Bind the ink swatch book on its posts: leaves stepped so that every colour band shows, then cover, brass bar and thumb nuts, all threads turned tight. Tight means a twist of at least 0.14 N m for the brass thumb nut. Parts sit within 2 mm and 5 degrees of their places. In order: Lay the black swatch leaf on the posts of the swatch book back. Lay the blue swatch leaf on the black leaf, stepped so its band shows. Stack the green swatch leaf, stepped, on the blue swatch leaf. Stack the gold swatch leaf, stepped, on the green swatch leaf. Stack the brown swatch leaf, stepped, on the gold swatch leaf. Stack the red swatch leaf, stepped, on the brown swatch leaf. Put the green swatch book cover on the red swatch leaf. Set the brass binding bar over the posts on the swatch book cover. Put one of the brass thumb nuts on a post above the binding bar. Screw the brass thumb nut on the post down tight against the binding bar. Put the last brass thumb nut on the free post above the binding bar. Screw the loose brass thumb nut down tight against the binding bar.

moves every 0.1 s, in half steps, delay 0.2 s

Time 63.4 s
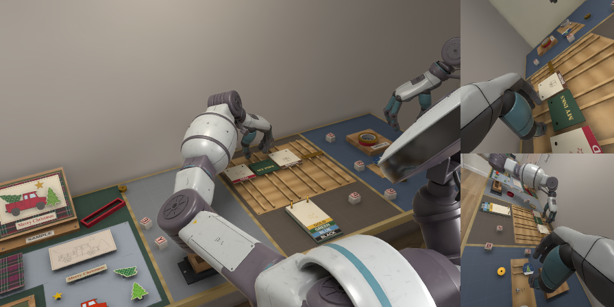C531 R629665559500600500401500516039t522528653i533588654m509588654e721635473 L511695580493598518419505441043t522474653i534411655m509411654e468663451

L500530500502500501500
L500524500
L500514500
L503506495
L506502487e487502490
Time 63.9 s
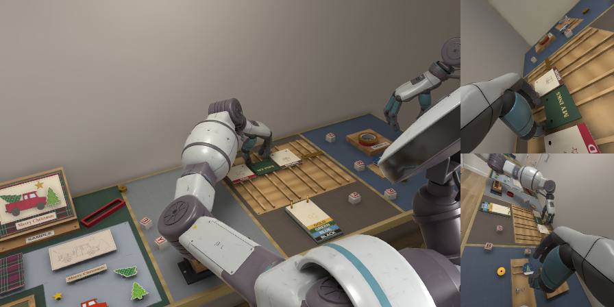C531 R629665559500600500401500516039t522528653i533588654m509588654e721635473 L511701580493598520419506441043t522474653i534411655m509411654e468667450

L510502478e479504484
L512502470
L516502461
L521502455
L523502451
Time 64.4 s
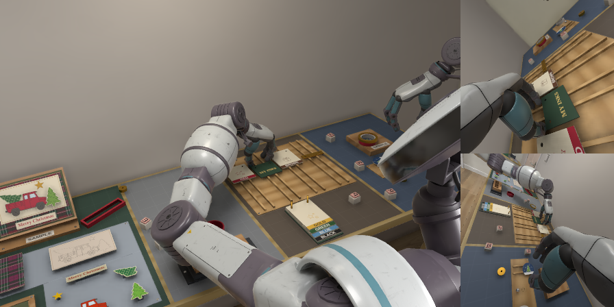C531 R629665559500600500401500516039t522528653i533588654m509588654e721635473 L513701575493598520419506441043t521474653i534411655m509411654e464668447

L522502453t501499500
L519502458
L516502465
L512502475e485502484
L508502482
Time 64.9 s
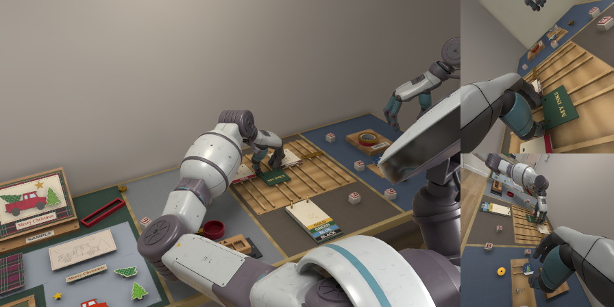C531 R629665559500600500401499516039t522528653i533588654m509588654e721635473 L519701563493598520419506441042t521473653i534411655m509411654e457673439

L504494491t502501501
L502486501t502503501i500498500m500498500
L501472512496502498500t501506500i500495500m500495500
L507466523495506497500t499508500i500492500m500492500
L524476544490510498500t499510500i500490500m500490500
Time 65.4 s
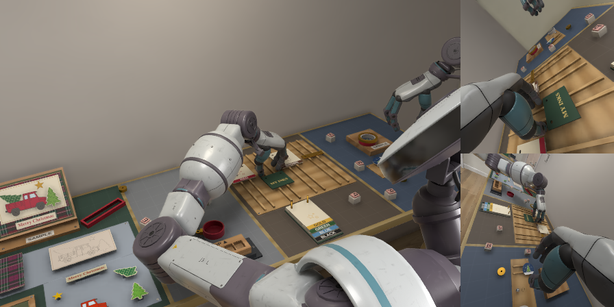C531 R628665559500600500401500516039t522528653i533588654m509588654e721635473 L520700560493598520419506442045t522475654i534410655m509410654e455672437

L540496562487512499500t499511500i500489500m500489500
L546502572487512499500t500511500i500489500m500489500
L543504568487510499500t500511500i500489500m500489500
L536502556488510497500t500509500i500491500m500491500
L528502544490512498500
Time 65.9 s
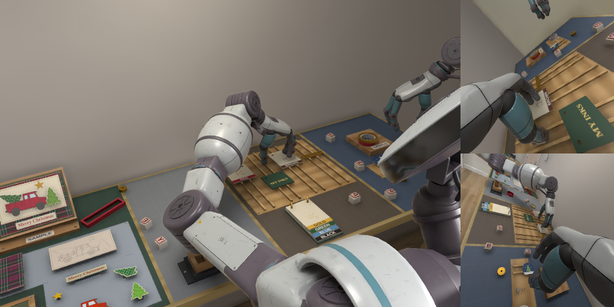C531 R629665560500600500401500516039t522528653i533588654m509588654e721635473 L529696574497599510414503449076t521490654i534394655m509394655e471665452

L517500530492510498500
L511500518494506499500
L503500508496504500500
L501500503
hold
